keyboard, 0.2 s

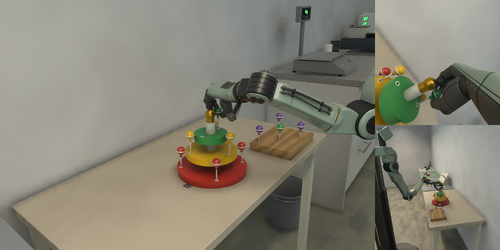R 89 332 1021, -1 77 63, -66 -48 58, 20, tips 19 37 148, 31 76 149, 8 77 150, -13 51 67. Camera 547, -2 35 94, 100 6 0

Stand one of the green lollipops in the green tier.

> x14 thumb -1 -11 3 index 1 5 2 middle 0 5 2
